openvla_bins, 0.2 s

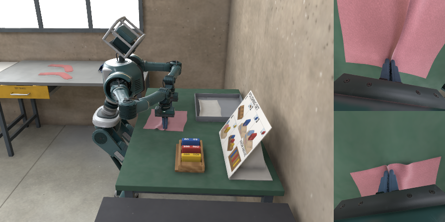R -10 92 1733, 2 91 41, -99 -4 12, 2. L 17 -6 1941, 0 91 42, -99 -6 12, 3. Base. Camera 830, -1 -91 -42

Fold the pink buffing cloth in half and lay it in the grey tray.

128 114 121 128 128 128 0 128 114 121 128 128 128 14 128 128 128
